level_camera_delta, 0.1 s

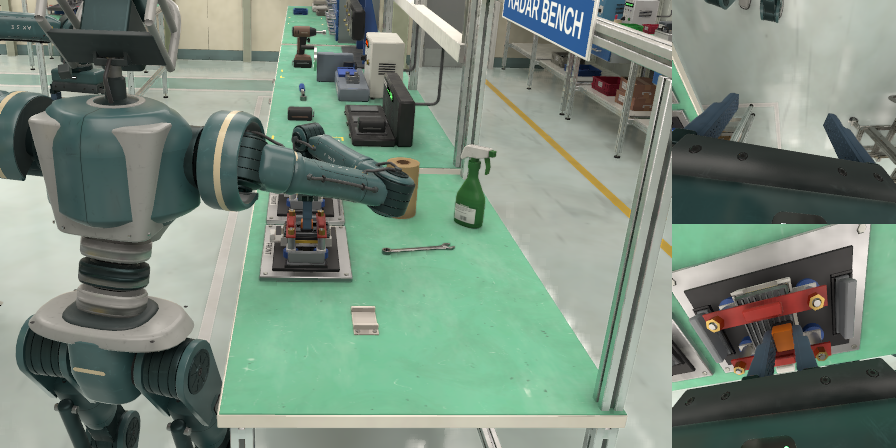R -46 676 1609, 0 100 0, 4 0 -100, 22. L -565 457 1638, 0 100 0, -97 0 22, 110. Base. Camera 1619, 1 39 92, 100 -3 0

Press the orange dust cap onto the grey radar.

R500517501500500500478 L501500501500500500500 B500500500
